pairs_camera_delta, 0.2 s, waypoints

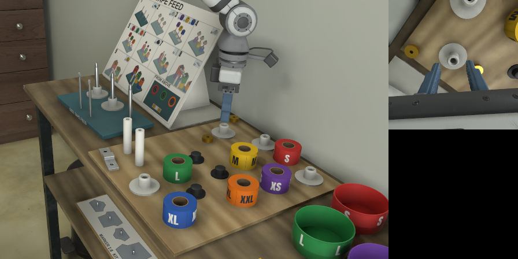R 75 -41 1055, -9 89 44, -13 43 -89, 42. Camera 1319, 7 -89 -45

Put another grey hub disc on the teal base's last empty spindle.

position x=+0 y=+6 z=+3
